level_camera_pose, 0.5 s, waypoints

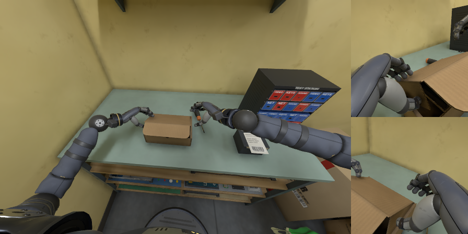R 93 404 392, -55 81 20, -16 -33 93, 63, tips 15 8 124, 21 86 125, 4 86 125, -13 86 121, -27 88 110. L -141 459 419, 69 72 8, -36 44 -82, 48, tips 15 -16 124, 21 -79 125, 4 -79 125, -12 -80 122, -28 -81 109. Base. Head 7 46. Camera 571, 0 72 70, 100 0 0
R523601348445581520484467593063t500500500i500500500m500500500r500500500l500500500 L465615355569572508464544418048t500500500i500500500m500500500r500500500l500500500 B500500500 E500500

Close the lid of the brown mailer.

R515592343472595512494486599063l500502499 L465615355569572507464543417033t503496500m500504500r499504499l499501500
